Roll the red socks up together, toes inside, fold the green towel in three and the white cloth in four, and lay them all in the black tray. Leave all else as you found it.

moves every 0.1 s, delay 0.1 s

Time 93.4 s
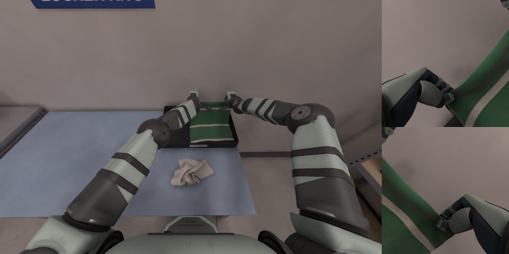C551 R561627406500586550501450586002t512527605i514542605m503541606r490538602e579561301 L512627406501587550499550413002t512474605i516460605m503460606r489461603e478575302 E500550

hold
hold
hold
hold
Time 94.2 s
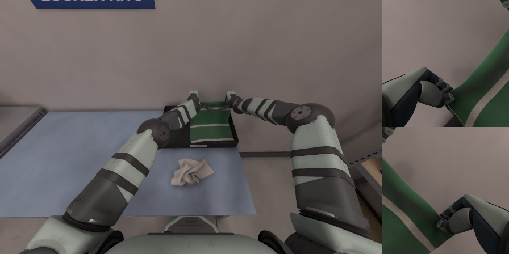C551 R561627405500586550501450586002t512527605i514542605m503541606r490538602e580560301 L512627406501587550499550413002t512474605i516460605m503460606r489461603e477573303 E500550

R500507472498499499500 L497508470498499500500
R499509467 L498510465
R500510465498499500500 L498511463498499500500
R500512467498499500500 L499513465498499500500e492492501
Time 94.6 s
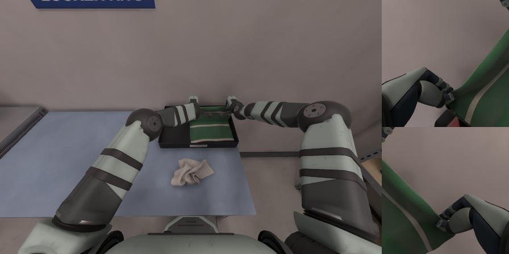C550 R561631394501588548500452588002t512527605i514542605m503541606r490538602e586556297 L512631393500587549500549413002t512474605i516460605m503460606r489461603e472563303 E500550

R500515470499499500500e513502495 L498516468498498500500e495500502
R500519473499499500500 L499520470
R500522475499498500500 L500522473500498500500
R501523476 L500524474
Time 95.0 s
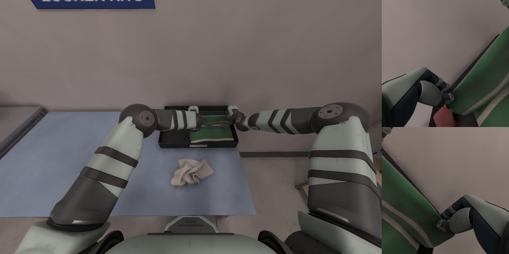C550 R561639382500588547499453588002t512527605i514542605m503541606r490538602e590557296 L512638381500588547501547412002t512474605i516460605m503460606r489461603e471564304 E500550

R500524478 L500524476
R500524480 L500524479499499500500
R500524483 L500525482
R500523486 L500524486e499522501
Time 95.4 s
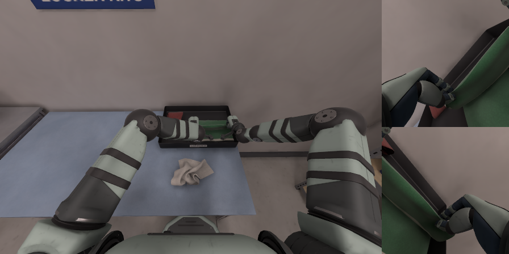C550 R562649373499589546498454589002t512527605i514542605m503541606r490538602e591562297 L512649371499588547502547412002t512474605i516460605m503460606r489461603e473570304 E500550

R500520489 L499520489e497520502
R499515491 L498515492e497516501
R499508494 L499509494
hold
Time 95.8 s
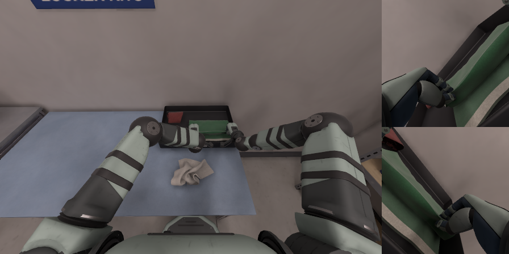C550 R562657369499589546498454589002t512527605i514542605m503541606r490538602e590566298 L512657367499589547503547412002t512474605i516460605m503460606r489461603e471576305 E500550

L499499498
hold
Rt502516495m501494497r500501500
Rt502508497i502496498m500503499r499508502 Lt502491497i501500499m500497499r499492501
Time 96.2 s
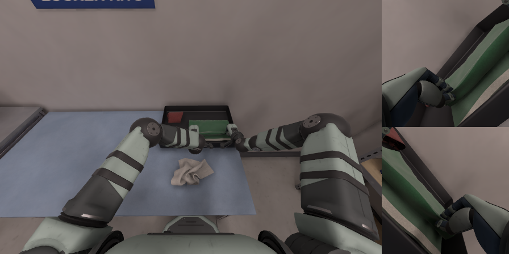C550 R562657369499589546498454589002t512527605i514542605m503541606r490538602e590566298 L512657367499588547503547412002t512474605i516460605m503460606r489461603e471576305 E500550

R499498499t501492500i502513502m500518501r498523502 L499498499t501507499i502483502m500485500r498478502
R499497499t501482500i502525501m500527500r499530501 L499497499t501518500i501474501m500469501r500470500
R499497499t500479500i502529499r500522499 L499497499t500521500i500474500m501475499r501474499
R499497499t500485500i502520499m500515499r502510498 L499497499t500515500i500481499m501485499r502486498
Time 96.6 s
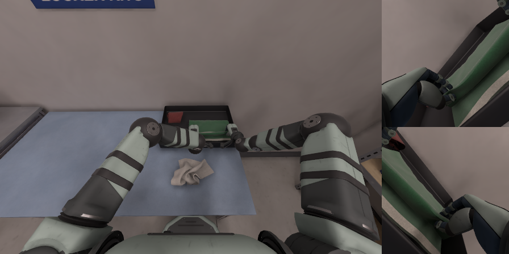C550 R562656369499589546498454589029t513518605i516557607m503561607r488562604e590566298 L512657367499588547503547412029t513483605i518442607m503440607r488438604e471575305 E500550

Rm500507499r501507498 Li500491499m501494499r501494499
R499497499t500498500r501505499 L499497499m500497500
hold
R499497499 L499497499
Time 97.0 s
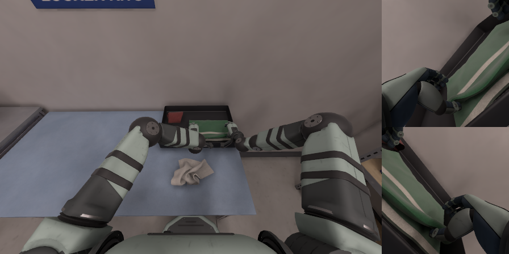C550 R562656369499589546498454589052t513507605i518571606m503571605r489571602e591565297 L512656367499588547503547412051t513493604i518429605m503429606r489429602e471575305 E500550

R500495498 L499496498t500499500
R500487496 L499487496
R499477495 L499477494
R499469493 L499469493
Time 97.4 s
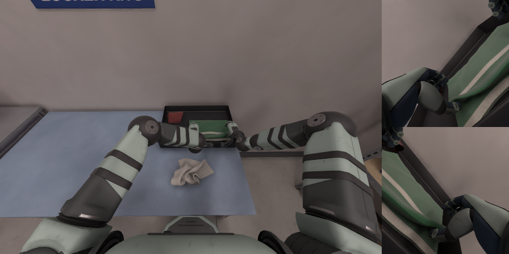C550 R562652368499589546498454589052t513507605i518571606m503571605r490572602e592561296 L512652366499588547502547412051t513492604i518429605m503429606r489429602e470571305 E500550

R499464492 L499466492
R499465492500499500500e513478485 L499466492
R499471493 L499471493
R500483496 L500483496
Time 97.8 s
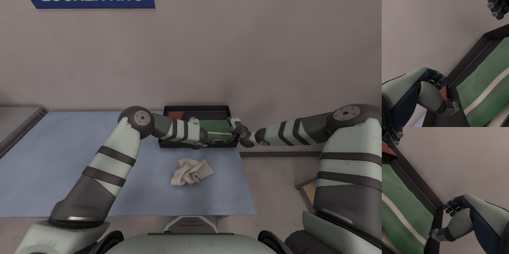C550 R562639366499589547497453588052t513507605i518571606m503571605r490572602e597551290 L512639364499588547502547412051t513492604i518429605m503429606r489429602e468562305 E500550

L499493498
hold
hold
hold
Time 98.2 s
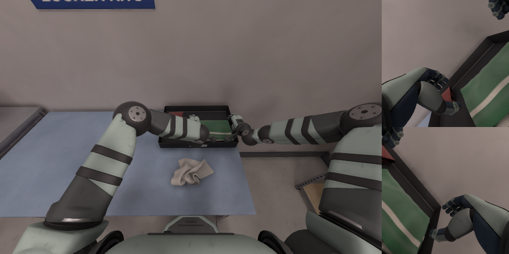C550 R562636365499589546497454589052t513507605i518571606m503571605r490572602e597550289 L512636363499588547502547412051t513492604i518429605m503429606r489429602e467561304 E500550

hold
R499498498 L500499499
hold
L500500499
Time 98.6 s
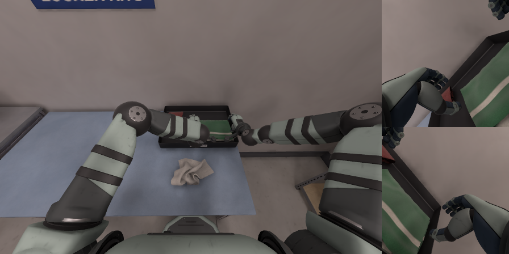C550 R562636365499589546497454589052t513507605i518571606m503571605r490572602e597550289 L512636364499588547502547412051t513492604i518429605m503429606r489429602e467561304 E500550

L500500499
hold
hold
R495499490498495499500 L494499493498506501500
R490499479496490497500 L487499487495513503500
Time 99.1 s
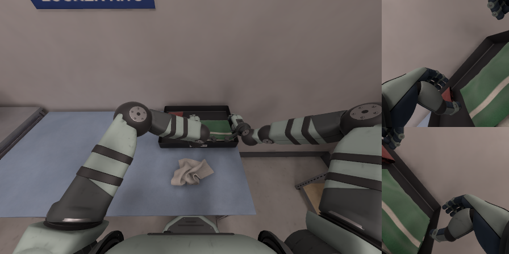C550 R562636365498589546497454589052t513507605i518571606m503571605r490572602e597549288 L513636363499589546501547411051t513492604i518429605m503429606r489429602e466560304 E500550

R484498465493483495500 L478498478492522505500
R479498455490476494500 L472499470489530506500e441462491
R476498449488472494500 L469498466488535506500e435466485
R475499448488472494500 L470497466487536506500e439476482
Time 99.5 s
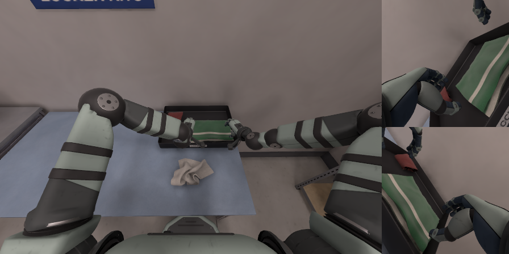C550 R554636349494594534468466589052t513507605i518571606m503571605r490572602e600543282 L503637353506594534467534412051t513492604i518429605m503429606r489429602e444545301 E500550

R476500449488472494500 L472497467487536506500e446486481
R476501450488472494500 L474498467488537506500
R476504451488471493500 L477502468489538506500
R478508455490470494500 L482507470491538506500
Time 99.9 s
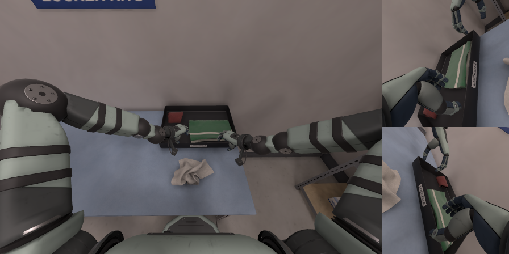C550 R544636328492599514433484572052t513507605i518571606m503571605r490572602e598535279 L492636339508599513424515437051t513492604i518429605m503429606r489429602e426540294 E500550

R480516465493469495500 L493516476494538505500
R483525474496468497500 L504525480496539504500
R485530479498467498500 L512530483498539503500
R487530482499469499500 L514530484499537502500
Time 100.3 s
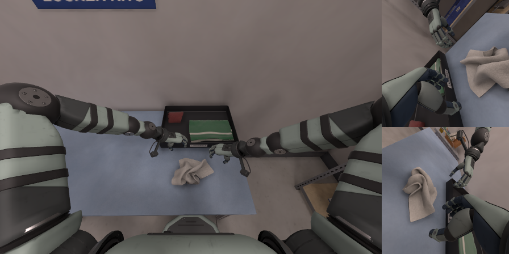C550 R536644314496600502407495535052t513507605i518571606m503571605r490572602e592540288 L491644329505600501401505487051t513492604i518429605m503429606r489429602e430546299 E500550

R489523486500476499500 L511524487500529502500
R492515489500483499500 L507515490500520501500
R495507493 L504507494500510500500
R498502497500498500500 L501502497
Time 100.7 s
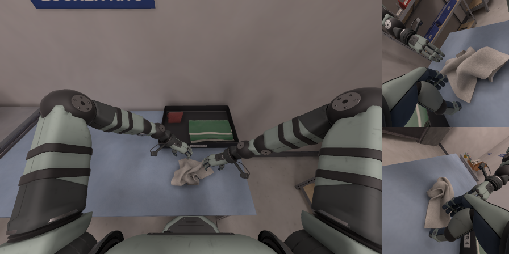C550 R532653308497600500400497504052t513507605i518571606m503571605r490572602e586545293 L495653324503600499403504525051t513492604i518429605m503429606r489429602e438552303 E500550

hold
hold
hold
hold
hold
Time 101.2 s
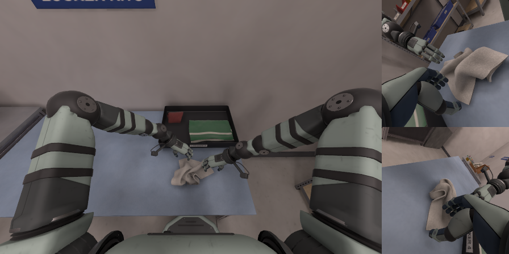C550 R532654308497600500400497504052t513507605i518571606m503571605r490572602e586545293 L495653324504600499403504525051t513492604i518429605m503429606r489429602e438552303 E500550

R500500500 L500499500
hold
L500500499
R500499499
hold
R495504499 L503504498
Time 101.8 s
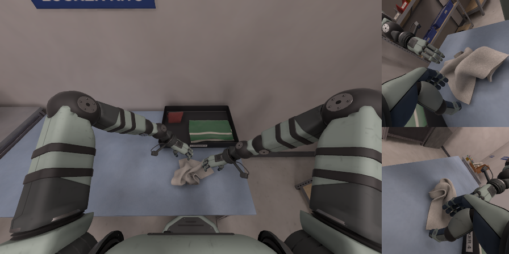C550 R532654309497600500400497504052t513507605i518571606m503571605r490572602e586545293 L495654325504600499403504525051t513492604i518429605m503429606r489429602e438552303 E500550

R487513500500499500500 L508512497
R483519502 L511519497
R485521502500500501500 L510521498
R490518501 L506519498
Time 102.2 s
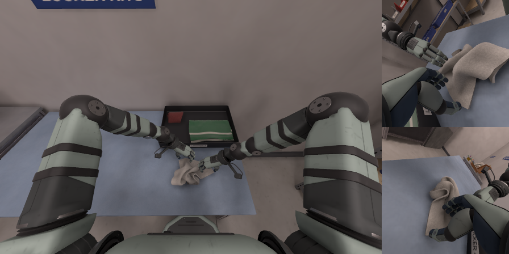C550 R526661309496600500400496503052t513507605i518571606m503571605r490572602e582552298 L499661324504600499403504525051t513492604i518429605m503429606r489429602e442558305 E500550

R496513499 L502513499
R499507499 L500507498
R500503498
Rt500501500
